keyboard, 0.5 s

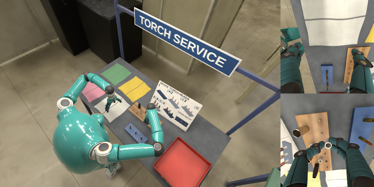R 74 1213 569, -1 100 1, -71 0 -70, 11, tips 0 -14 145, 12 12 145, -12 15 146. L -238 1178 701, -1 100 -2, 77 1 64, 126, tips 0 75 145, 12 -74 147, -12 -74 147. Base. Camera 2166, 0 82 58, 100 0 0

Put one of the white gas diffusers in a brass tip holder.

R> a19 r13 s46 x11
